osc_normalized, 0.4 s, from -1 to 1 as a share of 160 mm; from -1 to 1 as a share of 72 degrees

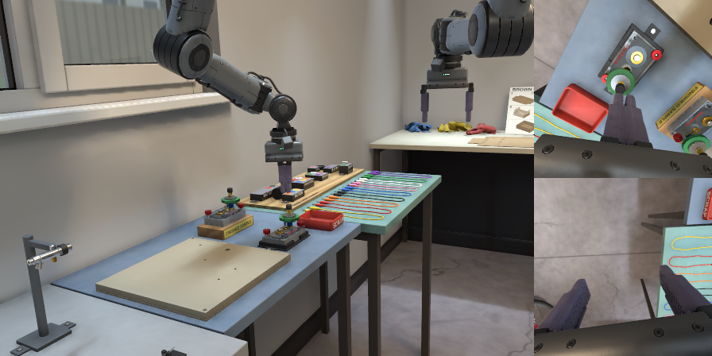R 508 -96 1100, 0 0 -100, 0 100 0, 94. L 332 286 939, 0 0 -100, -29 96 0, 3. Base. Camera -828 -188 1239, 89 40 -21, 40 -91 -6

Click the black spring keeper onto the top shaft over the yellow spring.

[0.000, 0.000, 0.000, 0.000, 0.000, 0.000, -1.00, -0.005, 0.235, 0.185, -0.001, -0.005, 0.000, -0.27, 0.000, 0.000, 0.000]
